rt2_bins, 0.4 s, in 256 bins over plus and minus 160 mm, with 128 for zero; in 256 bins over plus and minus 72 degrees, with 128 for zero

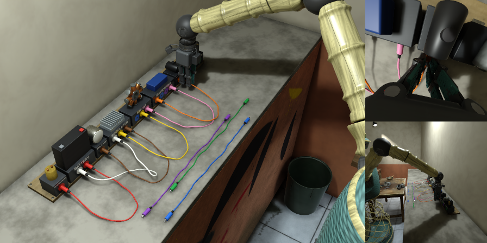R 780 -582 1066, 0 0 -100, -18 -98 0, 12. Base. Camera 286 649 2053, 28 -68 -67, -92 -39 0

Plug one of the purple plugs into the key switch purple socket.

0 126 127 129 128 128 128 209 128 128 128
